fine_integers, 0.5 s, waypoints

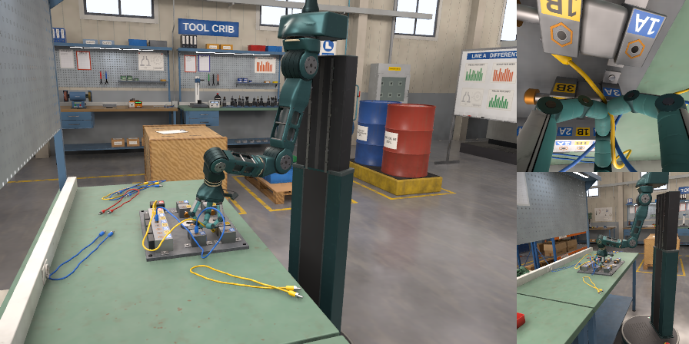R 440 -107 913, 27 1 -96, 72 66 21, 1, tips 0 -3 136, 13 7 135, -9 5 137. Base. Camera 1268 820 1414, -74 -63 -24, -65 76 2
44024,-10684,91341,11918,26304,1790,138,0,-266,13631,1252,723,13550,-854,493,13702,0,0,0

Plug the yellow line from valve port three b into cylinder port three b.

44308,-10768,94994,10492,25954,2192,0,0,28,13430,1041,616,13356,-285,211,13310,1,0,2
